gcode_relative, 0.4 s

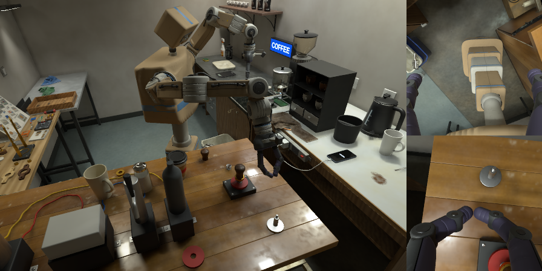R 514 -549 1249, 27 -42 -87, -84 -54 0, 0, tips 0 -10 146, 0 7 146. L 401 85 1373, 0 0 -100, 0 -100 0, 126, tips 0 75 146, 0 -74 147. Base. Camera 419 -1200 1829, -18 82 -55, 98 19 -5

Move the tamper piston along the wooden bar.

T1 G91 G1 X11.8 Y-73.8 Z-40.1 A-0.2 B-0.1 C4.8 S37.6
T1 M100 (thumb) 0.0 -10.4 -0.4
T1 M100 (index) 0.0 11.7 0.2
T2 G91 G1 X0.0 Y-1.3 Z0.0
